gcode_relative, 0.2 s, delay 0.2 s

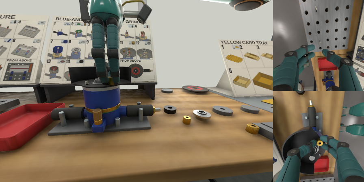R 406 21 122, -6 0 -100, -100 0 6, 8, tips 0 -12 146, 12 12 147, -12 14 146. L 373 452 195, 0 0 -100, 98 -17 0, 19, tips 0 19 145, 12 -18 146, -12 -18 147. Base. Head -6 16. Camera 190 -10 147, 96 -10 -27, -11 -99 0

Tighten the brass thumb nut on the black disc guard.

T1 G91 G1 X0.0 Y0.0 Z0.0 A0.0 B-0.1 C-1.8 S0.0
T2 G91 G1 X0.0 Y0.0 Z0.0 A0.0 B0.0 C0.0 S19.3
